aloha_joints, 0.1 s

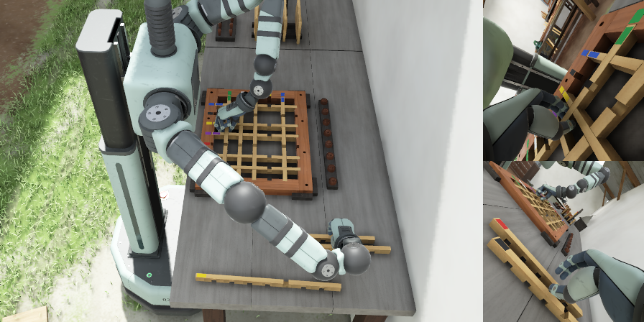R joints 96 48 29 47 -47 -80 -81, 515 -351 55, -1 27 -96, 0 96 27, 17, tips 13 24 104, 20 54 105, 5 55 106, -8 34 55. L joints 120 10 40 131 18 -34 -160, 209 66 24, -4 -15 -99, 100 1 -5, 7, tips 12 -30 104, 19 -49 105, 5 -50 105, -8 -36 47. Torso joints 637. Base. Camera 292 -1046 1160, -2 65 -76, 100 4 1
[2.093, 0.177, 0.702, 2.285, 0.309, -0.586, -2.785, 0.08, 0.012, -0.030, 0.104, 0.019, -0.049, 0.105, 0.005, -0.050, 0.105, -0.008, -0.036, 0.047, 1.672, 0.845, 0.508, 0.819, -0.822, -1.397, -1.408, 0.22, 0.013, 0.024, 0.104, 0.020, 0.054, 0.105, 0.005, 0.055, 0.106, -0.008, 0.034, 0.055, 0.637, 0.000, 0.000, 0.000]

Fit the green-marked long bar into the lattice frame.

[2.088, 0.176, 0.699, 2.282, 0.309, -0.581, -2.788, 0.00, 0.016, -0.050, 0.096, 0.017, -0.039, 0.100, 0.005, -0.039, 0.099, -0.008, -0.036, 0.047, 1.673, 0.845, 0.508, 0.820, -0.822, -1.397, -1.407, 0.21, 0.012, 0.025, 0.104, 0.020, 0.054, 0.105, 0.005, 0.054, 0.106, -0.008, 0.034, 0.056, 0.637, 0.000, 0.000, 0.000]
